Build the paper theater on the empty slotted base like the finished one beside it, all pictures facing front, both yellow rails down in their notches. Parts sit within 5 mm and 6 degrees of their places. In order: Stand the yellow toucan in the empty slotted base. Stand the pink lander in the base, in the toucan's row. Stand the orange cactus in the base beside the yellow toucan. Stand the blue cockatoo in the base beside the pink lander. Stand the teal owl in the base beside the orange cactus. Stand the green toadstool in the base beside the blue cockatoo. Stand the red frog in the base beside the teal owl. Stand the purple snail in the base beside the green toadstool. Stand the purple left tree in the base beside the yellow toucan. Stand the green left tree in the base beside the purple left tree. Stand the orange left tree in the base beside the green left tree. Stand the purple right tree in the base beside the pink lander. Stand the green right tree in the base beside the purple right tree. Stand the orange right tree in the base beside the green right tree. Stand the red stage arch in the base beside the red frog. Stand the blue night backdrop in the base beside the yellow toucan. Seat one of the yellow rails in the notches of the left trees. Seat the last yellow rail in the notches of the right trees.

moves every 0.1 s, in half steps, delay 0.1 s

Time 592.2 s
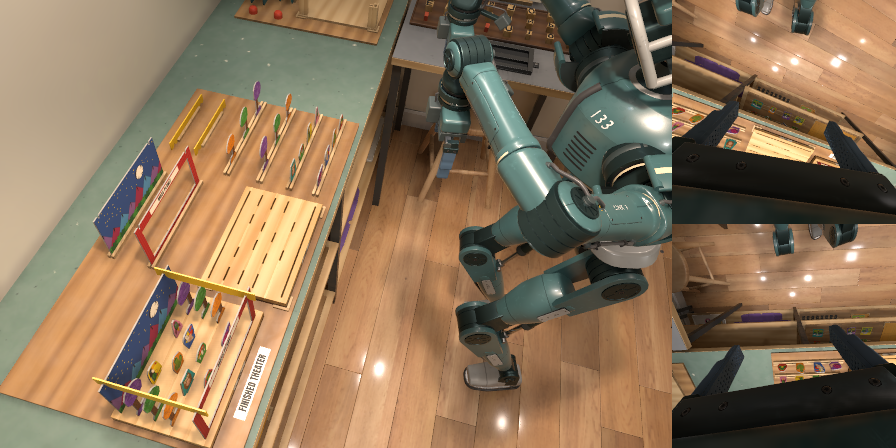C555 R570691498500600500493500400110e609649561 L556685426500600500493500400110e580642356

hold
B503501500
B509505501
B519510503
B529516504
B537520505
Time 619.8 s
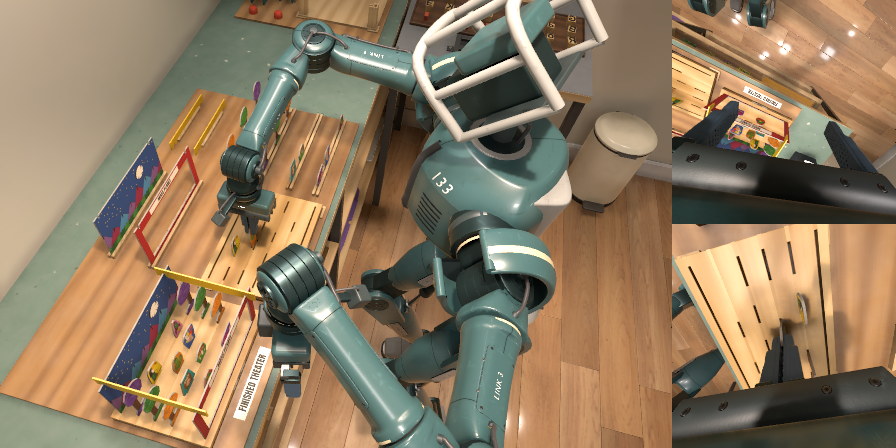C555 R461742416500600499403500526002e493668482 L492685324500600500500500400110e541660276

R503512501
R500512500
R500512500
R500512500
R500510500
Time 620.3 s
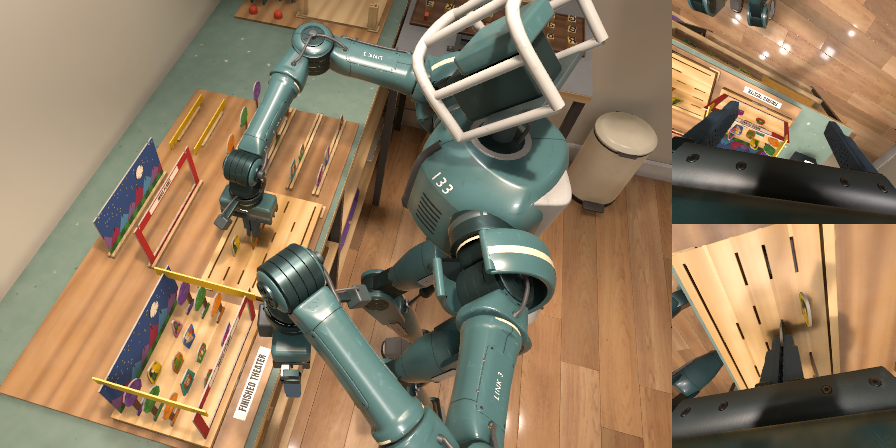C555 R461745417500600499403500526002e492669482 L492685324500600500500500400110e541660276

R500508500
R500506500
hold
hold
R500500500500500500517
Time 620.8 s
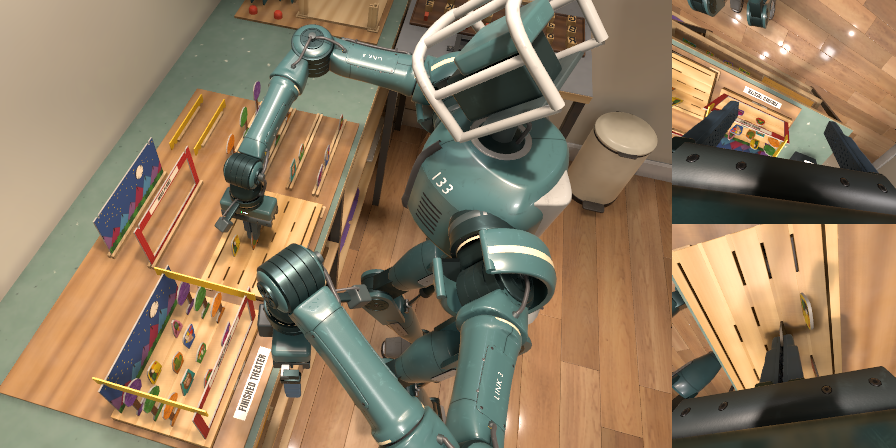C555 R461747417500600499403500526002e492670482 L492685324500600500500500400110e542660276

hold
hold
hold
R500492500
R502470503
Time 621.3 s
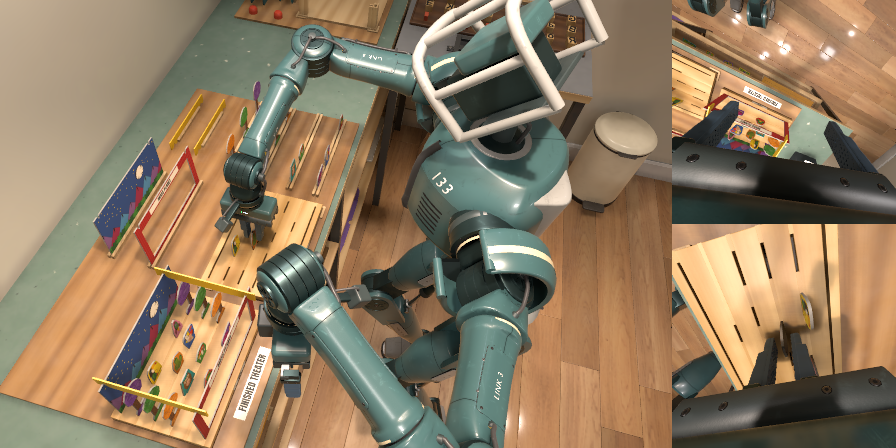C555 R461747417500600499403500526019e492670482 L492685324500600500500500400110e542660276

R508452512
R521460534
R536480560
R546494582
R553500592
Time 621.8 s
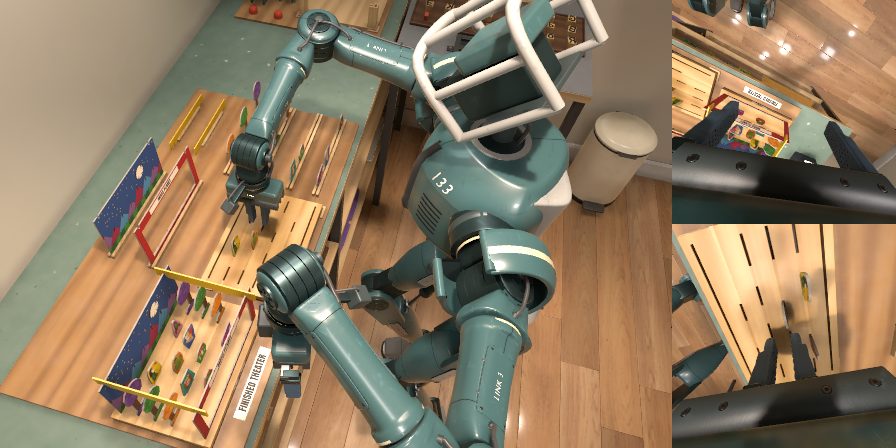C555 R466738424499600499403499525019e496665491 L492685324500600500500500400110e542660276

R558502596e556492593
R560502595e563496590
R558502596e573500586
R558502596e581504580
R558500596
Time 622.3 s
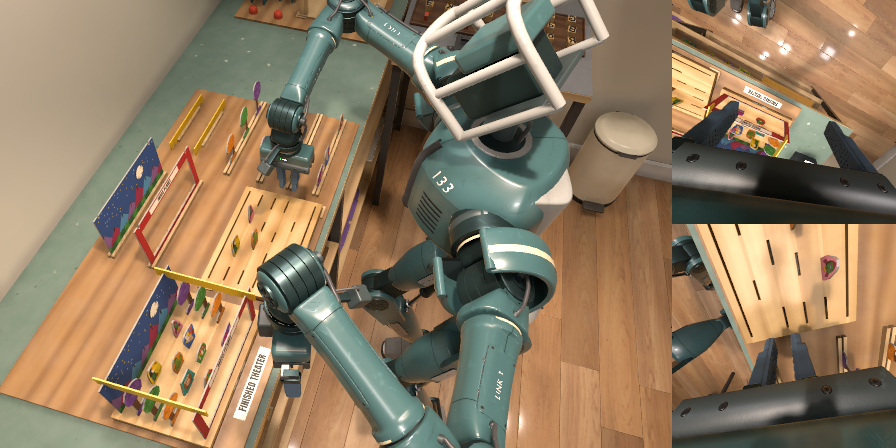C555 R481739450499600499403499526019e512664516 L492685324500600500500500400110e542660276

R557502594
R557502594
R555502591
R544504576
R534506557
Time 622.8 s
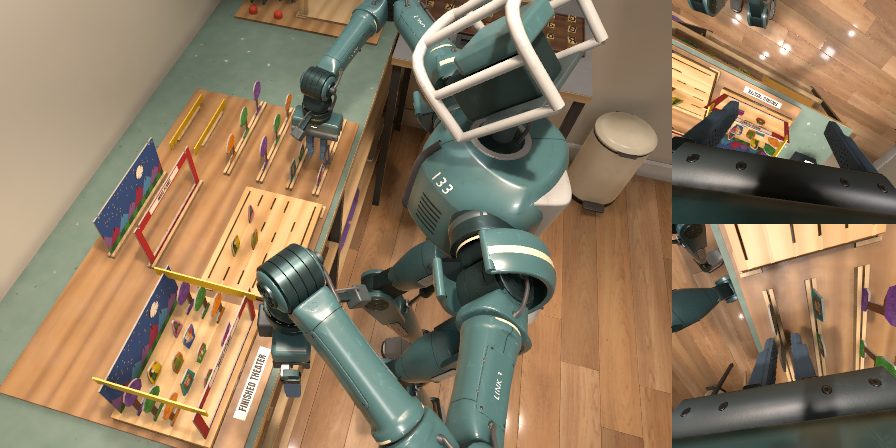C555 R496739475499600499403499525019e541670535 L492685324500600500500500400110e542660276

R520506533
R507504514
hold
hold
R500518500
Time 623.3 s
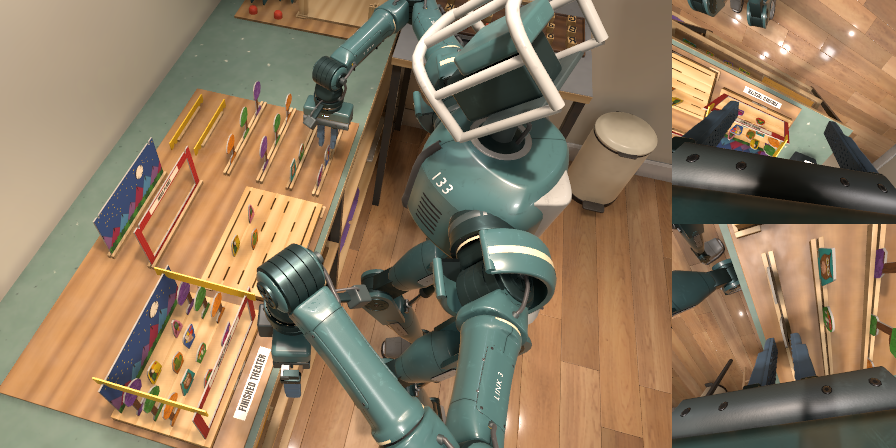C555 R501740483499600499403499525019e552674538 L492685324500600500500500400110e542660276

R500534500
R500540500
R500534500
R500520500
hold
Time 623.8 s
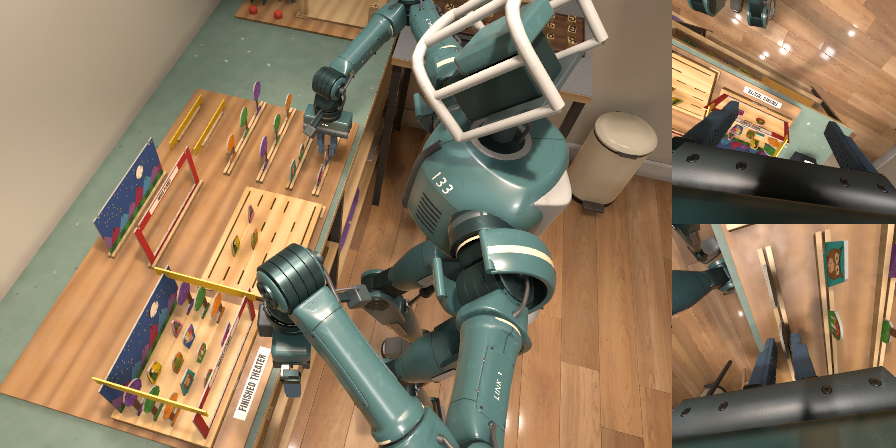C555 R501748484500600500403500526019e550675538 L492685324500600500500500400110e541660276

hold
R500500500500500500481
hold
hold
hold
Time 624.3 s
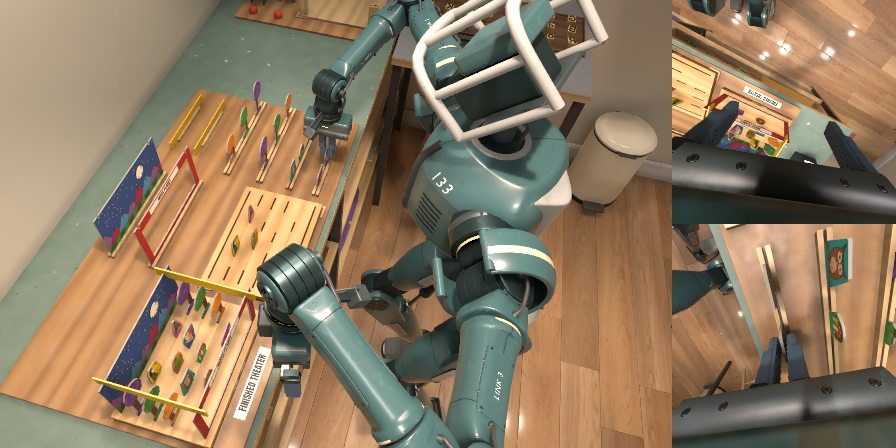C555 R501749484499600500403500526005e550675538 L492685324500600500500500400110e541660276

R500494500
R500474500
R498450497
R491432487e493478497
R482426476
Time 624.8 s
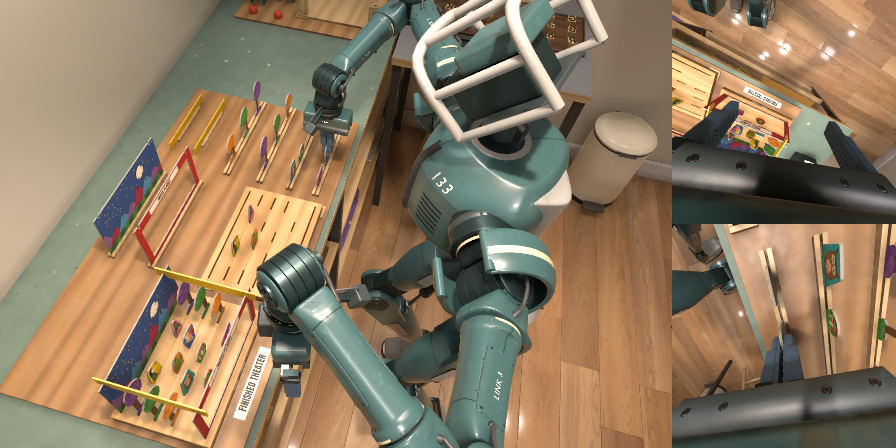C555 R501743483499600499403499526002e551674538 L492685324500600500500500400110e541660276

R470444460
R461468442
R449484428
R443490420
R443492416e405468439
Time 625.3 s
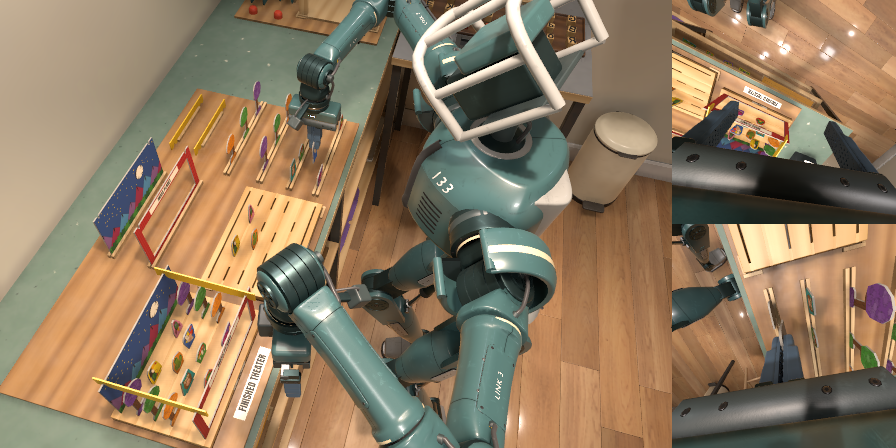C555 R492730471500600500403500526002e535666532 L492685324500600500500500400110e542660276

R443490416e412470431
R441490417
R441490417
R441492417
R442492418
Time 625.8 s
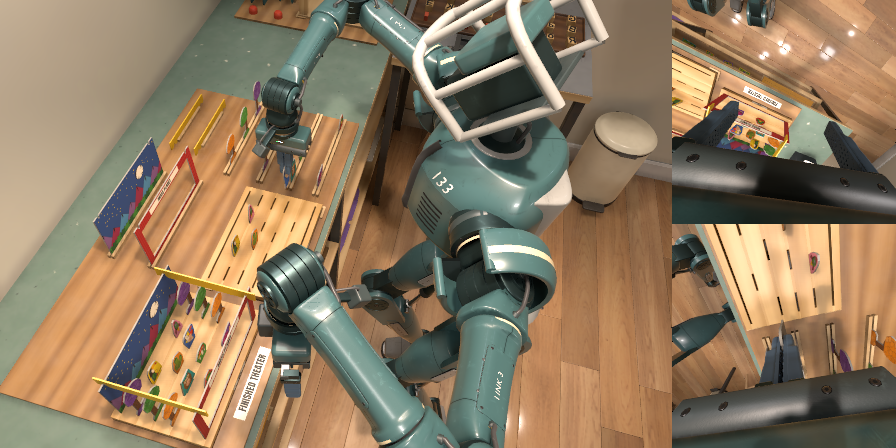C555 R476728448500600500403500526002e511659513 L492685324500600500500500400110e542660276

R449494426
R460502440
R474526465
R486550483e485516478
R495562496
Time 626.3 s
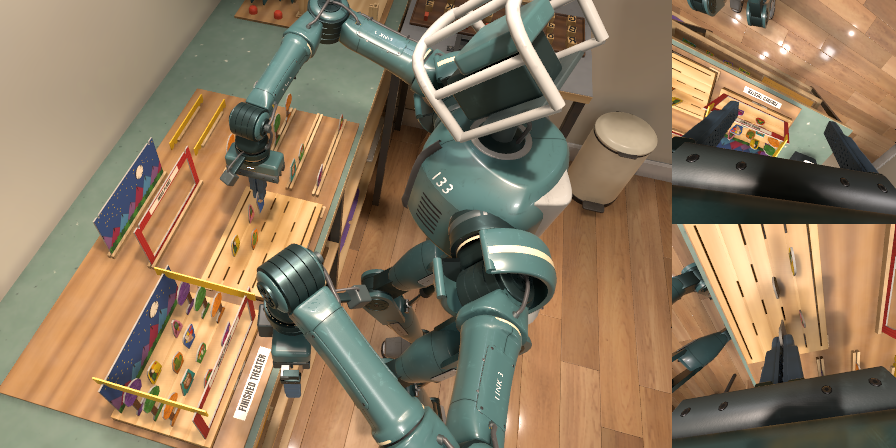C555 R464729430500600500403500526002e499660496 L492685324500600500500500400110e542660276

R500556500
R501538502
R500518500
R500506500
hold
